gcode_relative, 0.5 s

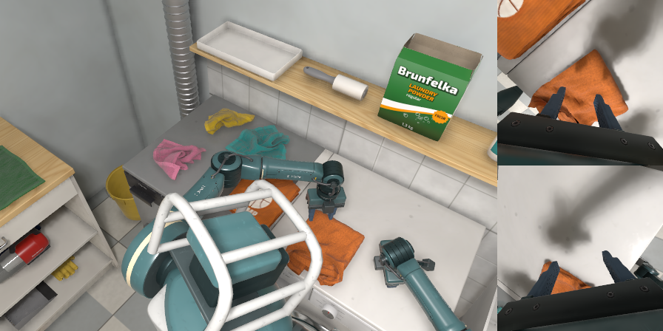R 486 -215 965, 35 -1 -94, -76 -59 -27, 80. L 536 34 954, -1 0 -100, 67 -74 -1, 54. Base. Camera -179 -197 1998, 54 39 -75, 60 -80 1

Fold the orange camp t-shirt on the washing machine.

T1 G91 G1 X-33.9 Y68.2 Z-0.3 A5.0 B4.7 C-16.4 S80.5
T2 G91 G1 X9.9 Y-14.8 Z-16.9 A-0.1 B-0.5 C-4.7 S45.6
